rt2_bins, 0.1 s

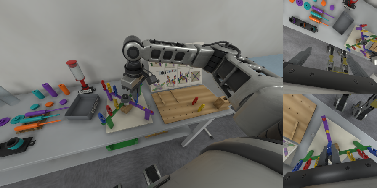R 402 -134 160, 0 0 -100, -57 82 0, 11. L 437 229 425, 0 0 -100, 0 -100 0, 110. Base. Head -24 45. Camera 114 -33 474, 65 -29 -71, -41 -91 0

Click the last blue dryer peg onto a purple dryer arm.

0 128 128 128 128 128 128 254 128 128 128 128 128 128 0 128 128 128 128 128
